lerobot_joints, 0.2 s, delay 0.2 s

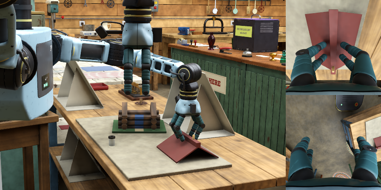R joints -8 132 30 115 -45 86 128, 376 -258 348, 0 0 -100, 0 100 0, 112, tips 19 -66 131, 19 66 131, -19 66 131, -19 -66 131. L joints 82 43 -93 79 -94 81 56, 547 249 74, 0 0 -100, 94 33 0, 33, tips 19 24 131, 19 -25 131, -19 -25 131, -19 24 131. Torso joints 670. Base. Camera 384 -1210 516, 1 98 -20, 100 0 1
{"right_j1.pos": -7.8, "right_j2.pos": 132.3, "right_j3.pos": 29.6, "right_j4.pos": 115.0, "right_j5.pos": -44.9, "right_j6.pos": 86.4, "right_j7.pos": 127.9, "right_grip.pos": 100, "right_thumb_x.pos": 18.6, "right_thumb_y.pos": -65.9, "right_thumb_z.pos": 131.2, "right_index_x.pos": 18.6, "right_index_y.pos": 65.7, "right_index_z.pos": 131.2, "right_middle_x.pos": -18.6, "right_middle_y.pos": 65.7, "right_middle_z.pos": 131.2, "right_ring_x.pos": -18.6, "right_ring_y.pos": -65.7, "right_ring_z.pos": 131.2, "left_j1.pos": 81.8, "left_j2.pos": 43.2, "left_j3.pos": -92.5, "left_j4.pos": 78.8, "left_j5.pos": -94.4, "left_j6.pos": 81.0, "left_j7.pos": 55.7, "left_grip.pos": 29, "left_thumb_x.pos": 18.5, "left_thumb_y.pos": 24.4, "left_thumb_z.pos": 131.3, "left_index_x.pos": 18.6, "left_index_y.pos": -24.6, "left_index_z.pos": 130.6, "left_middle_x.pos": -18.6, "left_middle_y.pos": -24.8, "left_middle_z.pos": 130.8, "left_ring_x.pos": -18.6, "left_ring_y.pos": 24.0, "left_ring_z.pos": 130.8, "t1.pos": 670.2, "forward.pos": 0.0, "left.pos": 0.0, "turn_left.pos": 0.0}

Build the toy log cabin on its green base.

{"right_j1.pos": -7.8, "right_j2.pos": 132.3, "right_j3.pos": 29.6, "right_j4.pos": 115.0, "right_j5.pos": -44.9, "right_j6.pos": 86.4, "right_j7.pos": 127.9, "right_grip.pos": 100, "right_thumb_x.pos": 18.6, "right_thumb_y.pos": -65.8, "right_thumb_z.pos": 131.2, "right_index_x.pos": 18.6, "right_index_y.pos": 65.7, "right_index_z.pos": 131.2, "right_middle_x.pos": -18.6, "right_middle_y.pos": 65.7, "right_middle_z.pos": 131.2, "right_ring_x.pos": -18.6, "right_ring_y.pos": -65.7, "right_ring_z.pos": 131.2, "left_j1.pos": 81.6, "left_j2.pos": 43.1, "left_j3.pos": -92.6, "left_j4.pos": 78.8, "left_j5.pos": -94.5, "left_j6.pos": 80.7, "left_j7.pos": 55.8, "left_grip.pos": 18, "left_thumb_x.pos": 18.5, "left_thumb_y.pos": 14.9, "left_thumb_z.pos": 130.3, "left_index_x.pos": 18.6, "left_index_y.pos": -16.6, "left_index_z.pos": 130.6, "left_middle_x.pos": -18.6, "left_middle_y.pos": -16.8, "left_middle_z.pos": 130.8, "left_ring_x.pos": -18.6, "left_ring_y.pos": 16.0, "left_ring_z.pos": 130.8, "t1.pos": 670.2, "forward.pos": 0.0, "left.pos": -0.2, "turn_left.pos": 0.0}
